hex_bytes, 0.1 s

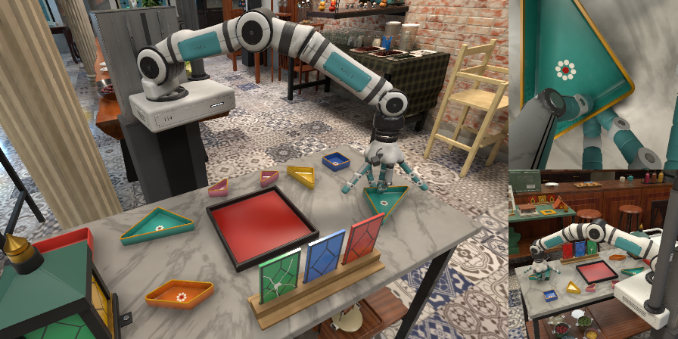R 353 516 661, 0 98 -18, -2 18 98, 6, tips 0 -14 147, 113 -36 129, 7 7 149, -7 7 149, -113 -36 129. Camera 540, -2 55 83, 100 4 0

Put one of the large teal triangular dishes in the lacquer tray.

8007FF800800800800FFF8008A57957DD8068207BE7A378984779D784823806820
